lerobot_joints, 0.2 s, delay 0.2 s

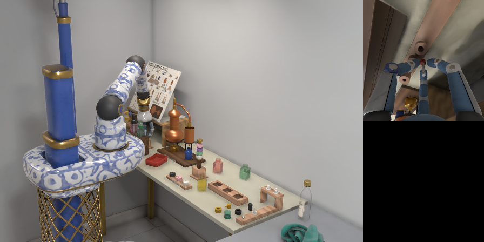R joints -37 62 12 74 -18 43 56, 476 397 50, 5 0 -100, 100 0 5, 19, tips 0 -17 146, 15 9 147, -14 9 146. Torso joints 495. Base. Camera -832 -1779 996, 55 77 -32, 82 -58 1
{"j1.pos": -37.4, "j2.pos": 62.4, "j3.pos": 11.9, "j4.pos": 74.3, "j5.pos": -18.4, "j6.pos": 43.1, "j7.pos": 56.1, "grip.pos": 13, "thumb_x.pos": 0.0, "thumb_y.pos": -17.5, "thumb_z.pos": 146.3, "index_x.pos": 15.2, "index_y.pos": 8.7, "index_z.pos": 146.7, "middle_x.pos": -14.5, "middle_y.pos": 8.7, "middle_z.pos": 146.5, "t1.pos": 494.7, "forward.pos": 0.0, "left.pos": 0.0, "turn_left.pos": 0.0}

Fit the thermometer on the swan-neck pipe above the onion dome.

{"j1.pos": -37.4, "j2.pos": 62.4, "j3.pos": 11.9, "j4.pos": 74.3, "j5.pos": -18.4, "j6.pos": 43.1, "j7.pos": 56.1, "grip.pos": 7, "thumb_x.pos": 0.0, "thumb_y.pos": -12.5, "thumb_z.pos": 146.3, "index_x.pos": 10.2, "index_y.pos": 5.7, "index_z.pos": 146.7, "middle_x.pos": -10.5, "middle_y.pos": 5.7, "middle_z.pos": 146.5, "t1.pos": 494.7, "forward.pos": -0.1, "left.pos": 0.1, "turn_left.pos": 0.0}
